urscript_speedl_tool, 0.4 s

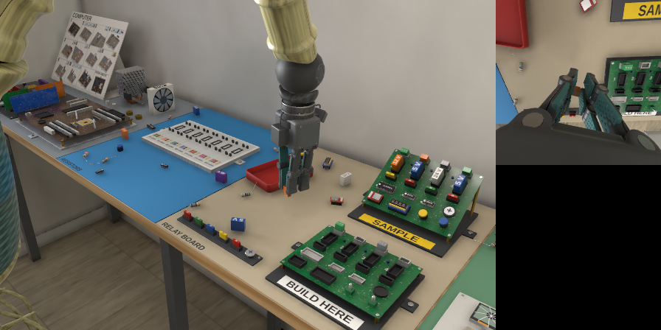R 93 450 796, 0 100 1, 47 1 -88, 15. Base. Camera 556, 0 46 89, 100 0 0

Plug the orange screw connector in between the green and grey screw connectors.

speedl(in_tool([0.117, 0.212, 0.015, 0.01, -0.01, -0.51]), a=5)
rq_move(237)
set_base([0.000, 0.000, 0.000])
